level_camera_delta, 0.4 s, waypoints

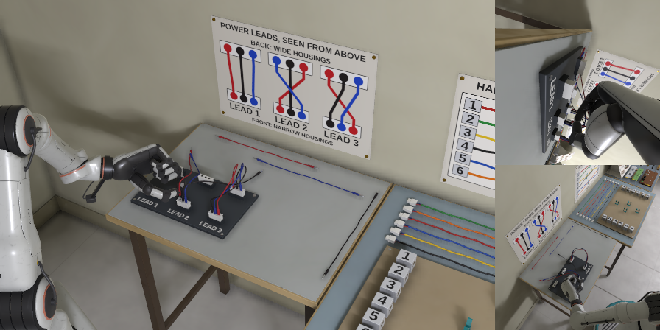R -248 1181 1318, 82 35 -45, 48 -1 88, 0, tips 25 54 155, 27 74 157, 9 64 89, -14 61 79, -31 59 72. Base. Camera 2030, -4 64 77, 100 6 0

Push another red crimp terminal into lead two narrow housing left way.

R500504500t501506497i501496498m500499500r499500500l500500500 B500500500
